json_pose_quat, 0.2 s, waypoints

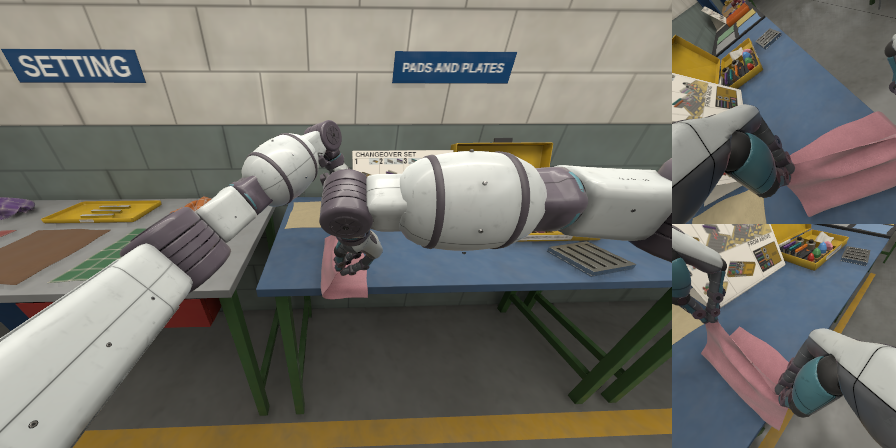R 708 -16 936, 28 44 -85, 36 -87 -33, 0, tips 17 51 152, 28 60 154, 5 63 156. L 923 -32 963, 2 20 -98, -9 98 20, 0, tips 18 -46 152, 30 -54 152, 7 -59 154. Base. Camera 258 0 1298, 88 0 -48, 0 -100 0
{"right": {"position": [0.708, -0.016, 0.936], "rotation": [0.201, -0.951, -0.152, -0.181], "gripper": 0.000, "thumb": [0.017, 0.051, 0.152], "index": [0.028, 0.060, 0.154], "middle": [0.005, 0.063, 0.156]}, "left": {"position": [0.923, -0.032, 0.963], "rotation": [0.014, -0.044, 0.994, 0.100], "gripper": 0.000, "thumb": [0.018, -0.046, 0.152], "index": [0.030, -0.054, 0.152], "middle": [0.007, -0.059, 0.154]}, "base": [0.000, 0.000, 0.000]}

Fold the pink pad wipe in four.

{"right": {"position": [0.707, -0.026, 0.924], "rotation": [0.219, -0.948, -0.152, -0.174], "thumb": [0.024, 0.075, 0.142], "index": [0.029, 0.043, 0.146], "middle": [0.007, 0.051, 0.149]}, "left": {"position": [0.924, -0.046, 0.948], "rotation": [0.016, -0.039, 0.991, 0.130], "thumb": [0.024, -0.069, 0.143], "index": [0.028, -0.043, 0.146], "middle": [0.007, -0.051, 0.149]}}
